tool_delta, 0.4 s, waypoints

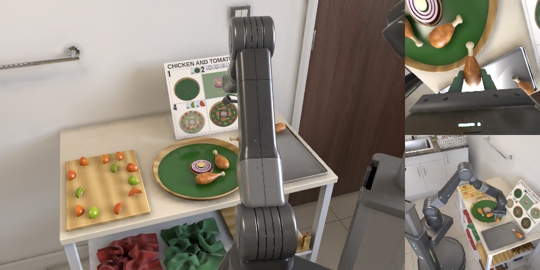R 158 783 1142, 0 100 0, 18 0 98, 40. Base. Camera 866, -1 56 83, 100 1 0

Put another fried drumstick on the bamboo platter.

R642478506500500453497 B500500500
